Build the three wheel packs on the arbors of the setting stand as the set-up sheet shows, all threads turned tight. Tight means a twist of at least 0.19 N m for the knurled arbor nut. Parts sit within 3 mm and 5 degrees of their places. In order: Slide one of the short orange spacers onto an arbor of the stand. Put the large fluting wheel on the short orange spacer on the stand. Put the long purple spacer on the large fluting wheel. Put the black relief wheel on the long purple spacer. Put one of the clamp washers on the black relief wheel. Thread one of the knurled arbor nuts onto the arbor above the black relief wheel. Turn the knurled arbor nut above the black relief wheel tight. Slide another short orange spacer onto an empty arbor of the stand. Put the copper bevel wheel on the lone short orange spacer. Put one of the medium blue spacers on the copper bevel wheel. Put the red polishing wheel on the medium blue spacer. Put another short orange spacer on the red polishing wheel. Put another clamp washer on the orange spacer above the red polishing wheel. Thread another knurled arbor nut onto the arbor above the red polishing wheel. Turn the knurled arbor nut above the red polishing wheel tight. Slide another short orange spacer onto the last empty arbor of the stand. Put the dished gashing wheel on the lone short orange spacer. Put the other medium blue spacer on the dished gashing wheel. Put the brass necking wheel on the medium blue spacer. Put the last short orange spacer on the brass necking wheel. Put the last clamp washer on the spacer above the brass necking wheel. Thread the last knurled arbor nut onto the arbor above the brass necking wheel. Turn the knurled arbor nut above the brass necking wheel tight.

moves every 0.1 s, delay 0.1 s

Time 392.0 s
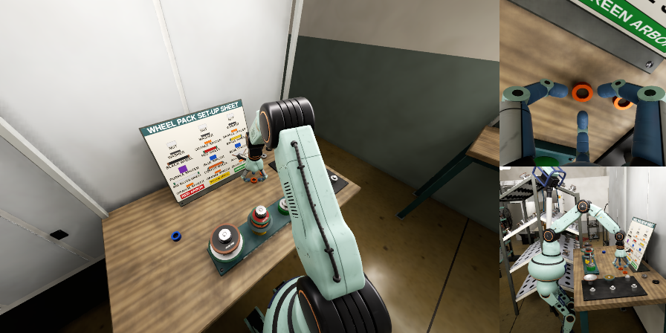C544 R502670400500600500586500552048t500468633i528516633m473516633e516551335 E464544

R501508500
R501515500i495498500m504498500
R501513500t500506500i495498500m504498500
R500507500t500506500i496497500m504497500
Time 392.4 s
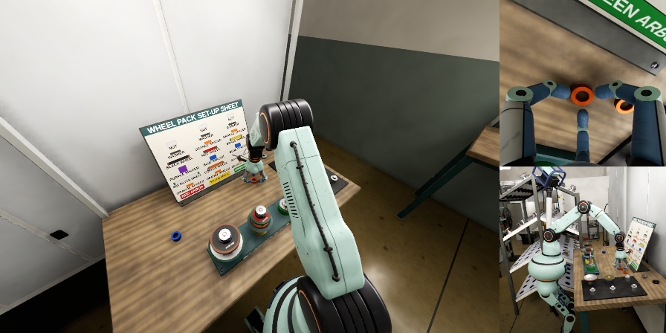C544 R502673400500600500586500551040t500472633i524514633m476514633e516553336 E464544

R500503499i496497500m504497500
Rt500498500i498499500m502499500
Rt500500498i497498498m502499498
R500501500t500503498i494497497m505497497
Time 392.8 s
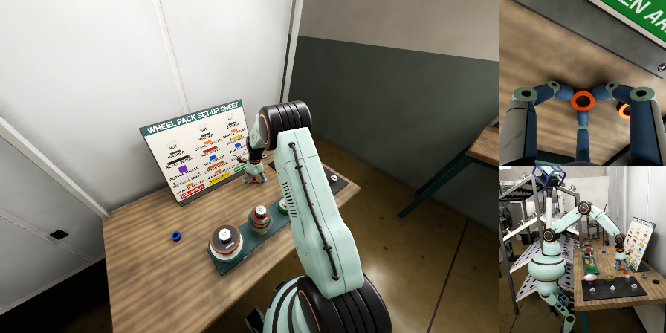C544 R502675400500600500586500551032t500476633i521512633m479512633e516554337 E464544

Rt500504498i494497496m506497497
hold
R501498500
R502489497
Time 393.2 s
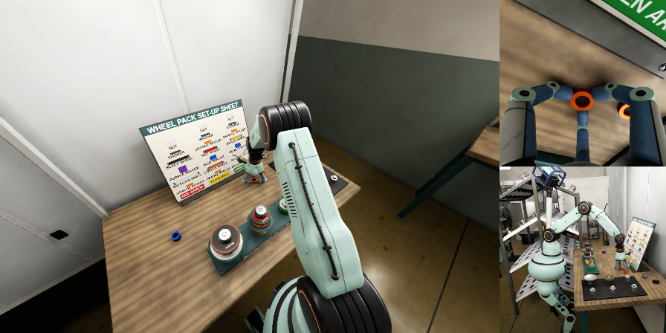C544 R502675400500600500586500551030t500476632i520511632m480511632e516554337 E464544

R505478493
R512470484
R518466476
R522467470
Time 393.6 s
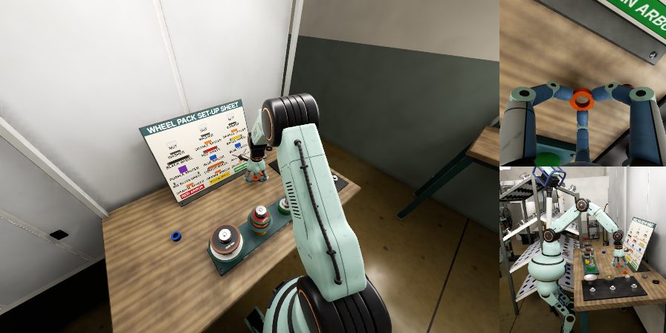C544 R505667396500600500586500552030t500476632i520511632m480511632e518547332 E464544

R524469467
R524470467
R525470466
R525470466
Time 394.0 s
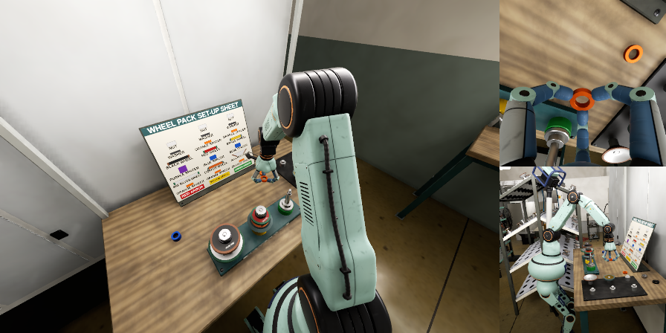C544 R515653382500600501586500552030t500476632i520511632m480511632e524532318 E464544

R525470466
R525471466
R525471466
R525473466
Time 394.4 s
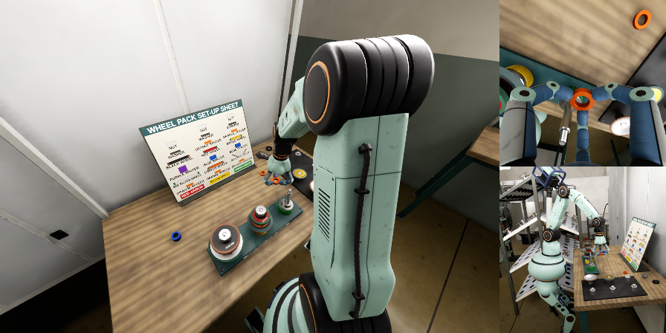C544 R526640367499600501586500551030t500476632i520511632m480511632e529521301 E464544

R523479468m505497497
R518492476
R511503485
R505505494
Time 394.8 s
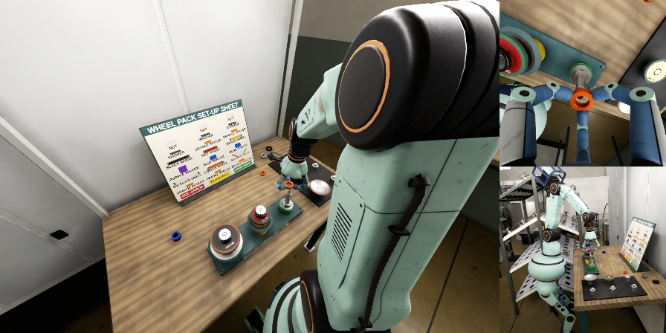C544 R536632354499600501586500552030t500476632i520511632m480511632e531515286 E464544

hold
Ri496497498
R500500500
R500502500
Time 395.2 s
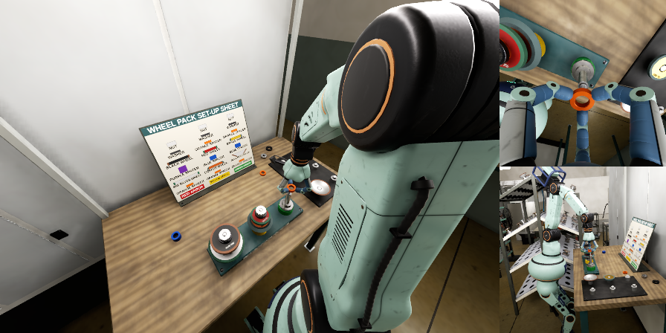C544 R537633352500600500586500551030t500476632i520511632m480511632e531515286 E464544

R500510501
R499519502
R499520502
R500518501
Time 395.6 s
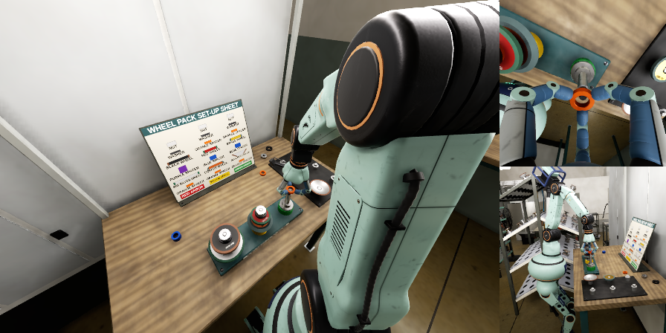C544 R537637353500600500586500551030t500476632i520511632m480511632e531516289 E464544

R500519500
R500523499
R500527499
R500529500m504496497
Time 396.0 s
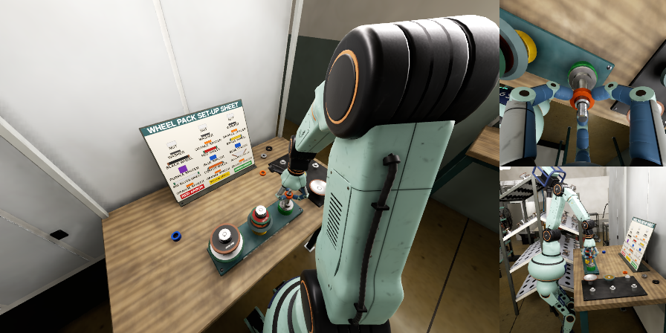C544 R537646353500600500586500552030t500476632i520511632m480511632e531519296 E464544

R500524500
R500515499
R500507499
hold
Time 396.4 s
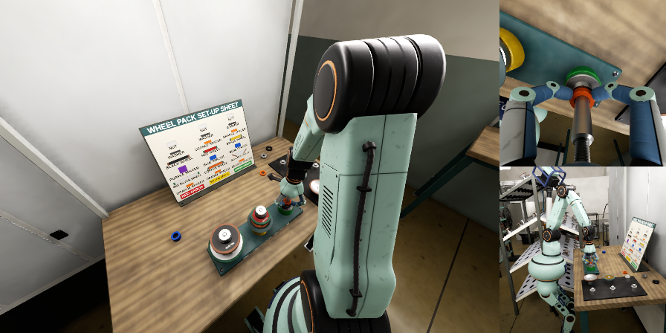C544 R537657353500600500586500551030t500476632i520511632m480510631e531522304 E464544

hold
R500500500t500502499i498498499m502498499
R500499500t500500501i499500500m501500500
R500498500t500498500i502501500m498501500
R500496500t500496500i503502500m496502500
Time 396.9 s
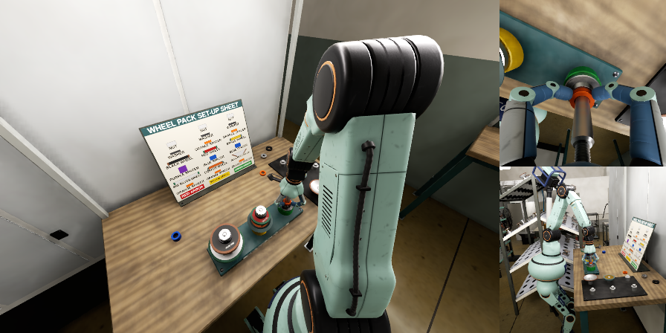C544 R537657353500600500586500552032t500475632i521511632m479511632e531522304 E464544

R500490500t500492501i510505504m491505504
R500483500t500489509i520512515m481511515
R500475500t500476514i527516514m474516514
R500469500t500468511i526515508m474516508
